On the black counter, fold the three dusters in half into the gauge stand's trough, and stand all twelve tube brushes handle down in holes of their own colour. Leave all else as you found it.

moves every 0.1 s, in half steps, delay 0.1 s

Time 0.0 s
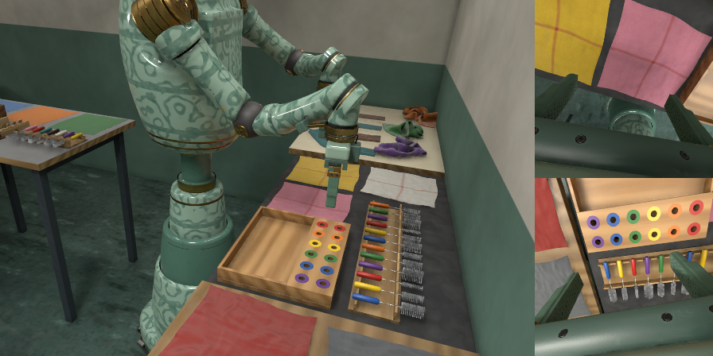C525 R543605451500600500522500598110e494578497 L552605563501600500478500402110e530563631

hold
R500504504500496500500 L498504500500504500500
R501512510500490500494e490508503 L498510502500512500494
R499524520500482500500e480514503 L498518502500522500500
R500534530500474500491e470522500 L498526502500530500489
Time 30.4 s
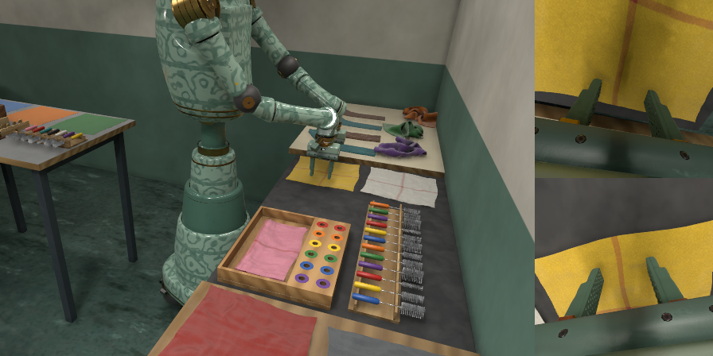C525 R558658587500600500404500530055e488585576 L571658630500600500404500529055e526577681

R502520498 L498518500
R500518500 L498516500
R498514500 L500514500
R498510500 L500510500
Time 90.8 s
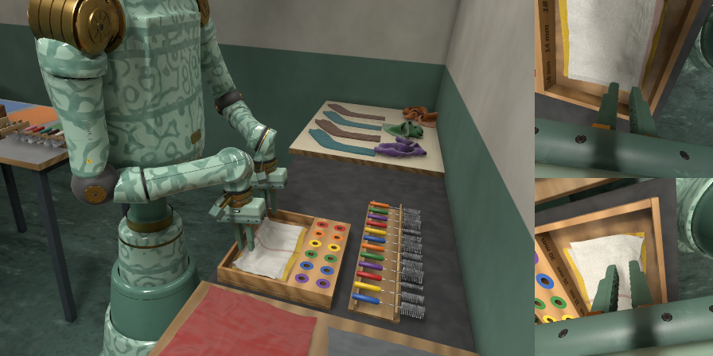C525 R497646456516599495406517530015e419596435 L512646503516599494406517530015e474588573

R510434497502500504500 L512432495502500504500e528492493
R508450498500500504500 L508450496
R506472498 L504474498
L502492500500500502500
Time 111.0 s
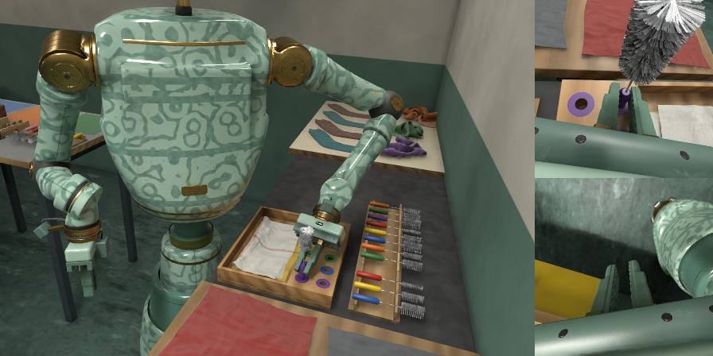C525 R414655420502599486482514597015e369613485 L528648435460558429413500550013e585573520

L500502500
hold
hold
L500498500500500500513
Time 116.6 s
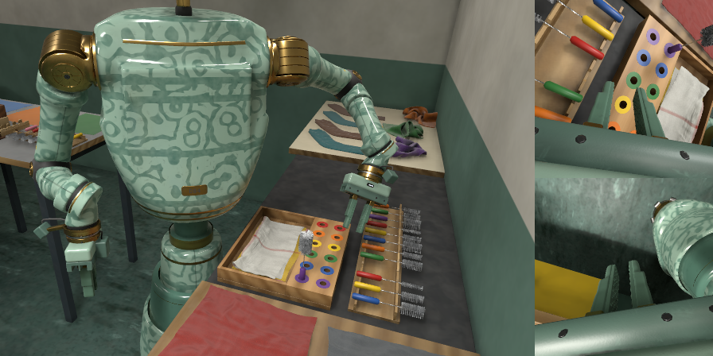C525 R413655420502599486482514597015e369613485 L562635464471582451405468503026e564566558

L542496532528476508500e508496494
L540498532528478508500e510496493
L536498532526480509500e510496493
L532500534525480509500e506498496
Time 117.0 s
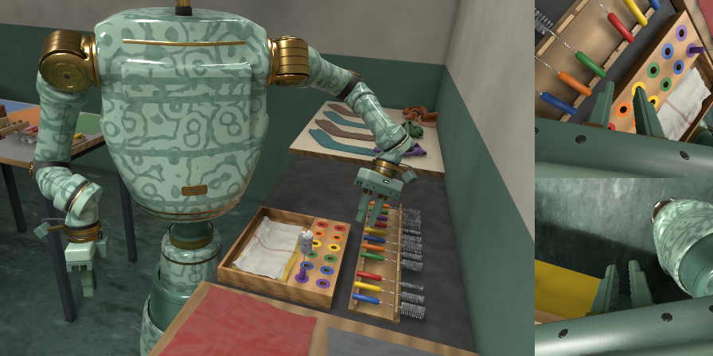C525 R413655420502599486482514597015e369613485 L570635470471588462409463483026e565567558

L528500537523480509500e502500498
L526502539523482509500e500502500
L528502541525482509500e502506496
L528504545525480509500e502504496
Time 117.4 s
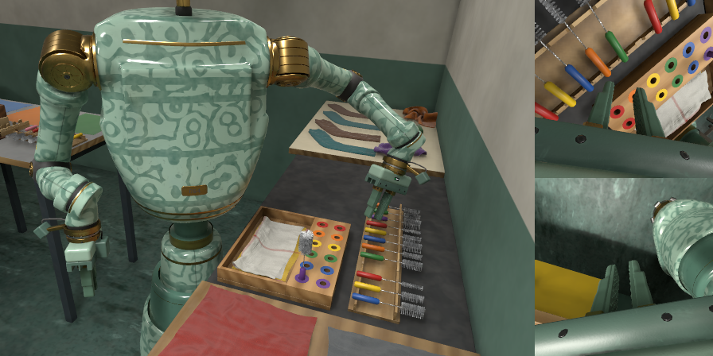C525 R413655420502599486482514597015e369613485 L576635478469591474416461463026e566566557

L529506547525480509500e504500496
L529508549525480509500e506500494
L529508549526480509500e506502494
L527510551526480509500e506502494
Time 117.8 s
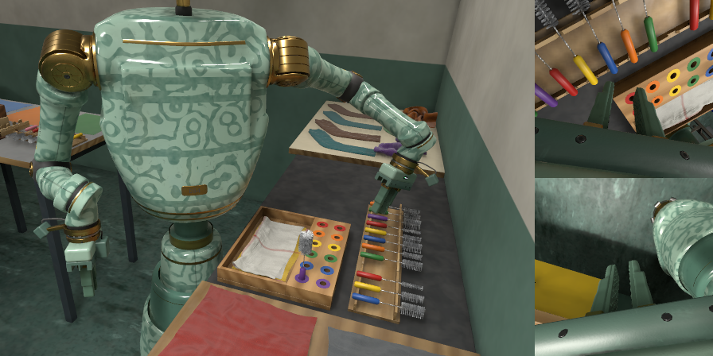C525 R413655420502599486482514597015e369613485 L583636489465593487426464442026e566567556

L525512551525480509500e506502494
L525512549525480509500e508502492
L525512547525482509500e509506487
L522512545525482509500e507510488
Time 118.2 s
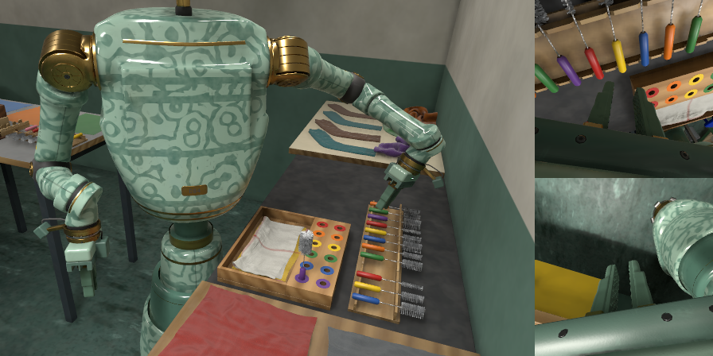C525 R413655420502599486482514597015e369613485 L589639500460591498439472426026e568568555

L520514543524482507500e507512486
L518516539522482507500e507512486
L516516535520484507500e513504483
L514516529520484507500e515498483
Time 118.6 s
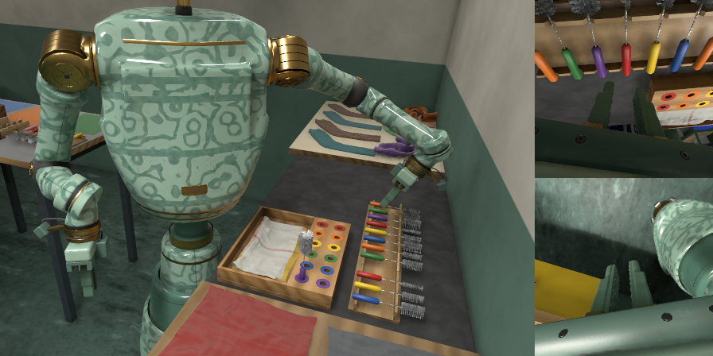C525 R413655420502599486482514597015e369613485 L593642509453588508451482415026e569570552

L511516523518486505500
L507518518516486505500
L505518512514488505500
L502522508514490503500
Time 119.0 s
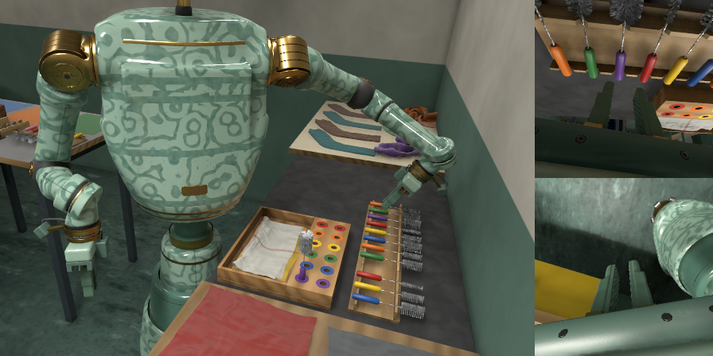C525 R413655420502599486482514597015e369613485 L595646514448584514462492408026e573570548

L500524504512492503500
L498522502508494502500
L500518500504496502500
L500512500
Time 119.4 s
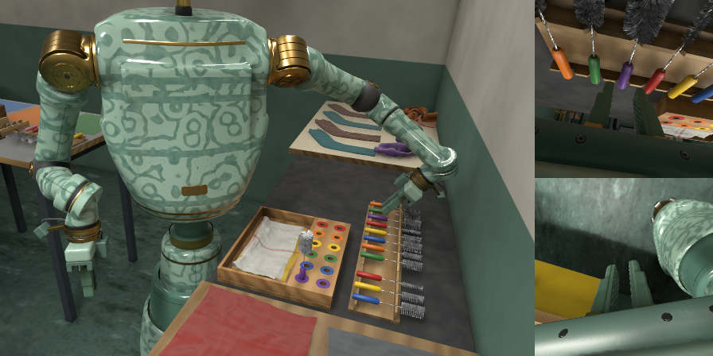C525 R413655420502599486482514597015e369613485 L596651515444581518468499405026e575571543

hold
hold
hold
L498508500
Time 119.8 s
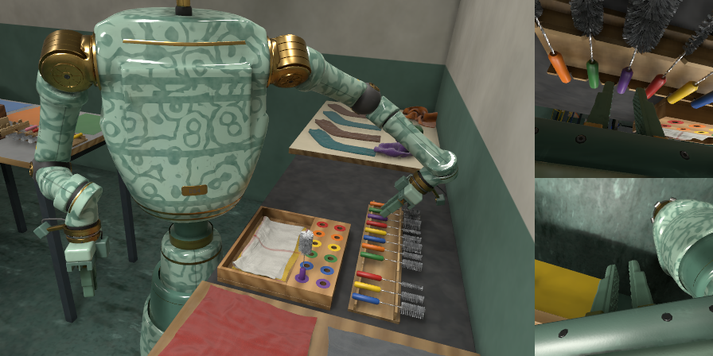C525 R413655420502599486482514597015e369613485 L596652515443580518469499405026e576572542

L500516500
L500520500
L500522502
L500522502500498498500
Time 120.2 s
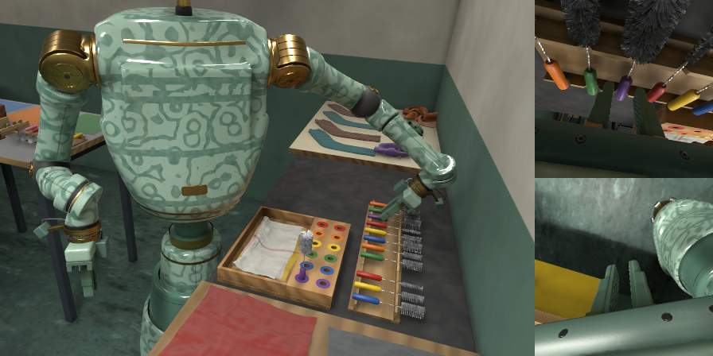C525 R413655420502599486482514597015e369613485 L596655515443580518469499405026e576574541

L502518502
L500510500
hold
L500500500
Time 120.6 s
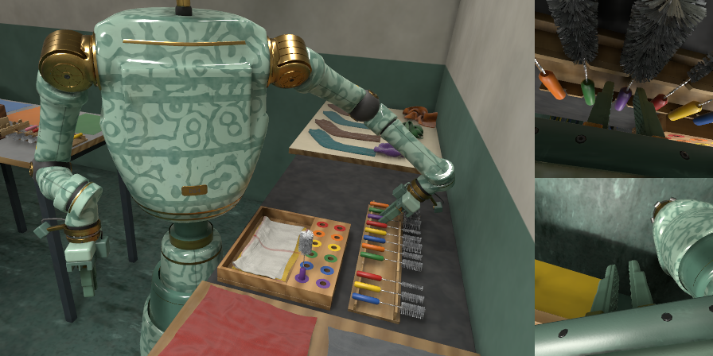C525 R413655420502599486482514597015e369613485 L596659515444581518469499405026e575577540

hold
L500500500500500500495
hold
L500500500500500500495
hold
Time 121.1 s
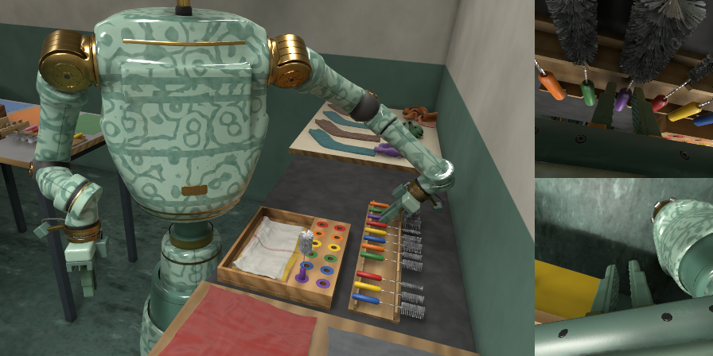C525 R413655420502599486482514597015e369613485 L596659515444581518469499405021e575577540

L500498500500500500495
hold
L500500500500500500496
hold
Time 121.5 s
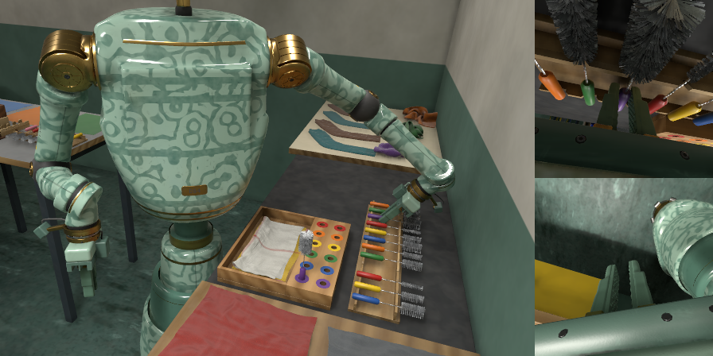C525 R413655420502599486482514597015e369613485 L596659515444581518469499405013e575577540

hold
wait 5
L500490500
L500482500
L500474500
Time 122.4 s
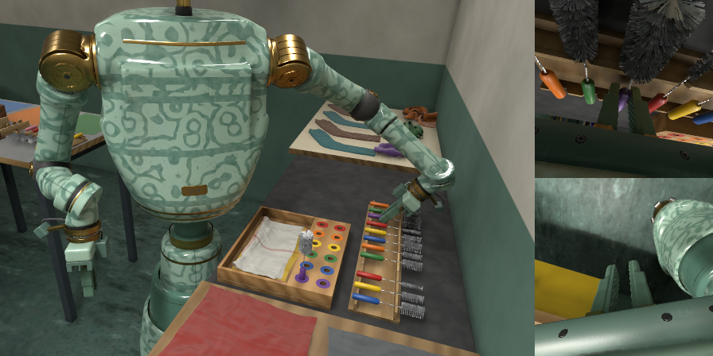C525 R413655420502599486482514597015e369613485 L596658515444581517469499405013e575576540

L500468500
L500468500
L500472500
L498476496498502500500
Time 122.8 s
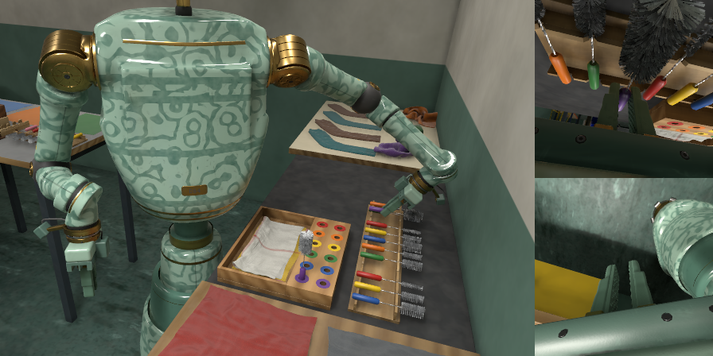C525 R413655420502599486482514597015e369613485 L596652515444581517469499405013e576572542

L496478494496504500500
L493480490492506498500
L493482484490508497500
L491482480488510495500
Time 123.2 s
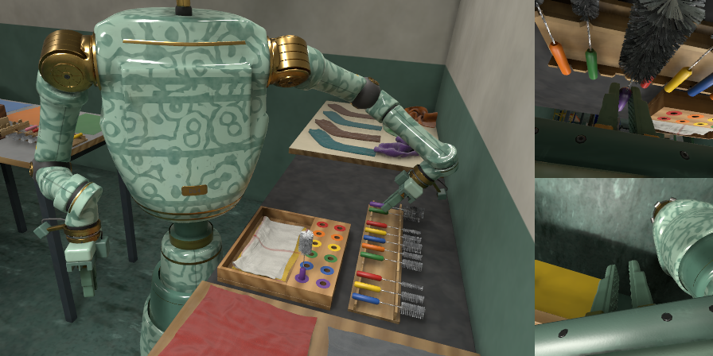C525 R413655420502599486482514597015e369613485 L595647514446582516466496406013e575569545

L489482479484514495500
L489482475482516493500e479514519
L486484471480516493500e477516519
L484484467478516493500
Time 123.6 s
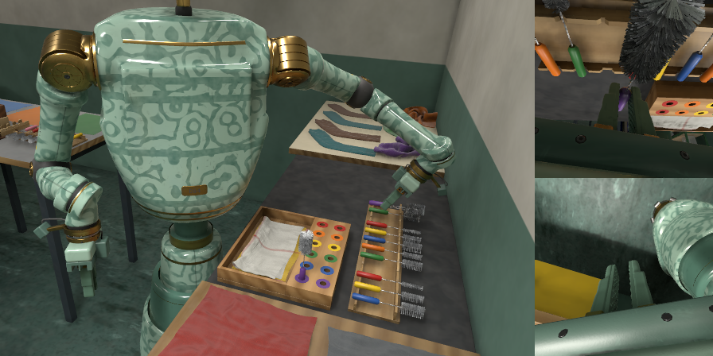C525 R413655420502599486482514597015e369613485 L593644509451586512457488410013e572569549

L484484465477518491500
L482486461475520491500
L480486459474522491500
L480488459471524490500
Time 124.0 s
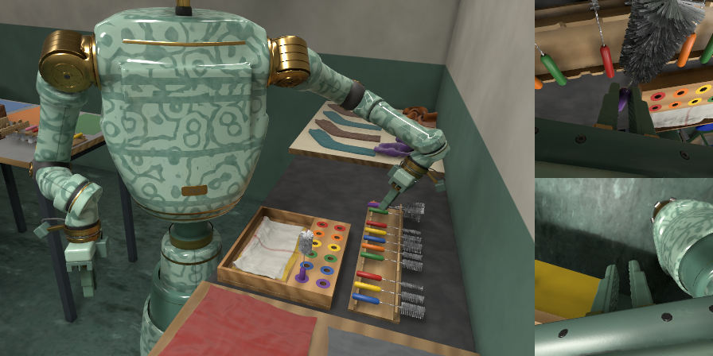C525 R413655420502599486482514597015e369613485 L590641502458590503445477420013e567572553

L480488455471524490500
L478488455471522490500e470536504
L477488453471522490500e468540500
L475490453471524490500
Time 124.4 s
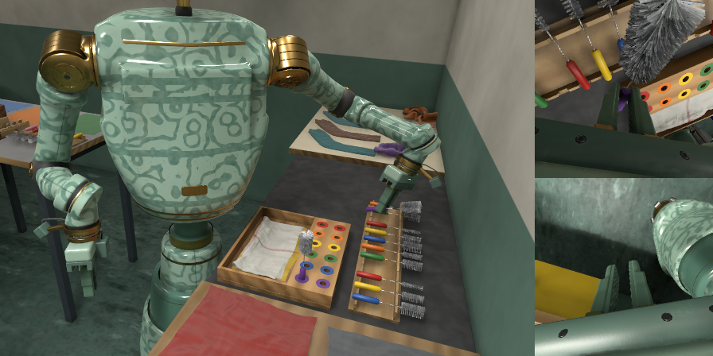C525 R413655420502599486482514597015e369613485 L586638492465593491430467437013e561579554

L475490453471524490500
L476492455471524490500
L473492453472522492500
L473494453474522491500
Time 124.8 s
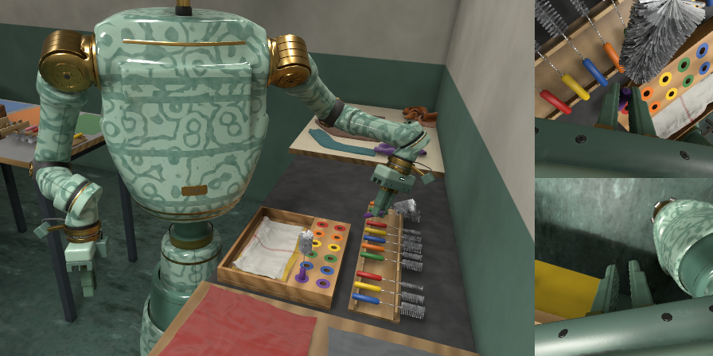C525 R413655420502599486482514597015e369613485 L580636481470592475416462461013e555587553

L474494455474522491500e465542484
L474494457474520491500
L474496457475518491500
L470498458477518491500
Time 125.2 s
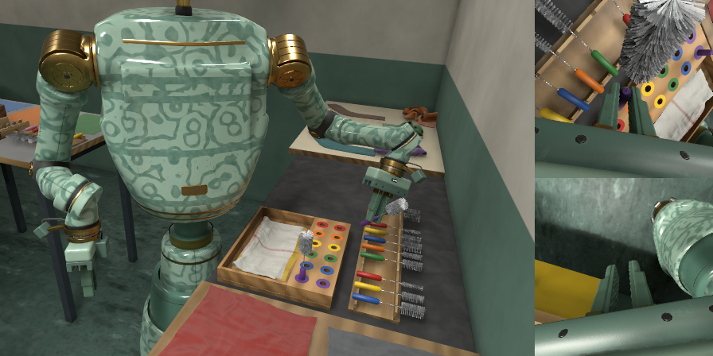C525 R413655420502599486482514597015e369613485 L574635471471588462409463482013e548595550

L468498456475520491500
L463498452475520491500e461538474
L459498450475520489500e458540470
L455498448473520489500e456538468
